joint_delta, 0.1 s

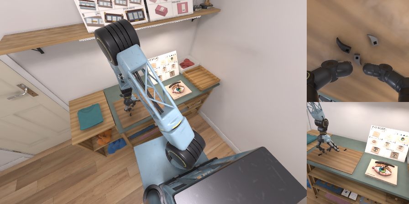R joints -26 43 -9 116 18 22 55, 605 178 48, -1 0 -100, 60 -80 -1, 16, tips 0 -21 158, 30 119 162, 0 19 160, -30 123 158. Torso joints 522. Camera 8 177 904, 55 -21 -81, -36 -93 0

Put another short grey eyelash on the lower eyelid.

R503511505499503489498501t500500500i500506494m500500500r500502499
